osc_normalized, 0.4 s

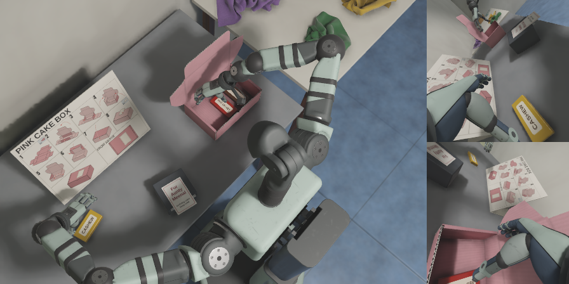R 453 -207 152, -1 -1 -100, 70 72 -1, 81, tips 13 -11 103, 17 89 104, 3 89 106, -11 90 102. L 481 386 123, -1 -1 -100, -27 96 -1, 81, tips 12 31 89, 18 -110 90, 3 -111 91, -11 -111 87. Base. Camera -31 355 1585, 24 -29 -93, -74 -67 2

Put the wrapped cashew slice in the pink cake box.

[0.000, 0.000, 0.000, 0.000, 0.000, 0.000, -1.00, 0.000, 0.000, 0.000, 0.000, 0.000, 0.000, 0.000, 0.000, 0.000, 0.000, 0.000, 0.000, -0.002, 0.071, -0.328, 0.010, -0.003, -0.049, -1.00, 0.000, 0.000, 0.000, 0.000, 0.000, 0.000, 0.000, 0.000, 0.000, 0.000, 0.000, 0.000, 0.000, 0.000, 0.000]
